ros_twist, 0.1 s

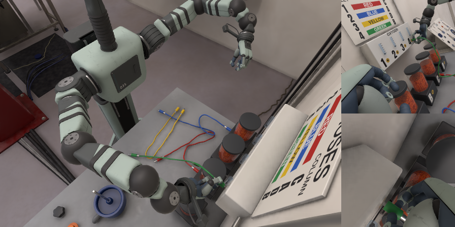R 677 -113 270, 38 92 -2, 0 -3 -100, 3, tips 16 26 90, 16 46 92, 6 38 53, -8 37 47. L 467 303 284, -2 -53 -85, -76 57 -33, 14, tips 14 -21 90, 14 -58 92, 6 -36 63, -8 -34 55. Base. Camera 675 -316 861, -38 40 -83, 75 66 -3

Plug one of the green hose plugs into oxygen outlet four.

right_twist: {linear: {x: 0.026, y: 0.002, z: 0.002}, angular: {x: 0.00, y: 0.00, z: 0.00}}
right_gripper: {position: 0.000}
right_thumb: {thumb_x: 0.000, thumb_y: 0.000, thumb_z: 0.000}
right_index: {index_x: 0.000, index_y: 0.000, index_z: 0.000}
right_middle: {middle_x: 0.000, middle_y: 0.000, middle_z: 0.000}
right_ring: {ring_x: 0.000, ring_y: 0.000, ring_z: 0.000}
left_twist: {linear: {x: -0.005, y: 0.000, z: 0.002}, angular: {x: 0.00, y: 0.00, z: 0.00}}
left_gripper: {position: 0.014}
left_thumb: {thumb_x: 0.000, thumb_y: 0.000, thumb_z: 0.000}
left_index: {index_x: 0.000, index_y: 0.000, index_z: 0.000}
left_middle: {middle_x: 0.000, middle_y: 0.000, middle_z: 0.000}
left_ring: {ring_x: 0.000, ring_y: 0.000, ring_z: 0.000}
cmd_vel: {linear: {x: 0.000, y: 0.000}, angular: {z: 0.00}}
